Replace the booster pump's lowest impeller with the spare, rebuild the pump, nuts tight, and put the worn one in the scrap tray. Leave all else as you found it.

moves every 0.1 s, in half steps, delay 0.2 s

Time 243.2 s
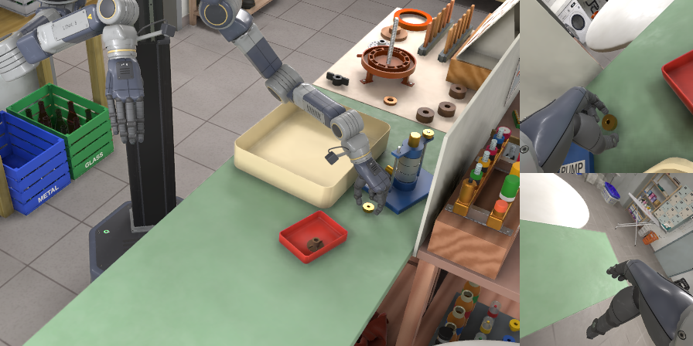C540 R440720555500600500520500402096t515488623i521606624m504606625r487607622l472604602e366705595 L586814597500600500425500566025t515481624i515425626m507457574r490460566l479461560e529773683

Li500506500
Lt500497500i501507499
Lt500496500i501507499
Lt500498500i500504499
Lt501492498i501508498m500500499r500500498l500499498
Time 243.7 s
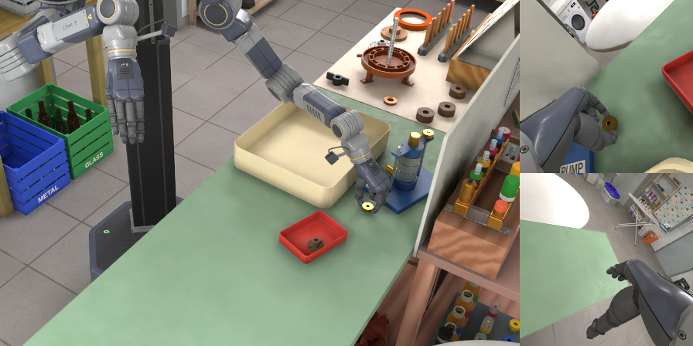C540 R440720555500600500520500402096t515488623i521606624m504606625r487607622l472604602e366705595 L586814597500600500425500566016t515476624i515435626m507457574r490460566l479461560e529773683

Lt501487497i502513496m500500497r500500497l501500497
L498496501t501485496i502514496l501500497
L498484501i502515496m500500497r500500497l501500497
L496466502500496500500m500500497r500500497
L494442507500486500500m500500497l500500498
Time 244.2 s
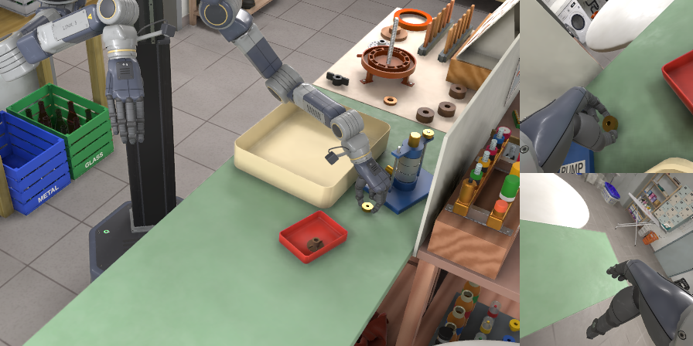C540 R440720555500600500520500402096t515488623i521606624m504606625r487607622l472604602e366705595 L586814597500600500425500566014t515475624i515436625m507456572r490460564l479461557e529773683

L491418509500476500500m500500497r500500497l500500498e516484492
L487402515500468500500e521478488
L483392521500466500500m500500497r500499497l500499498e523476483
L484390527500464500500e526472479
L492394530501464502500m500500497r500499498l500499498e529464478
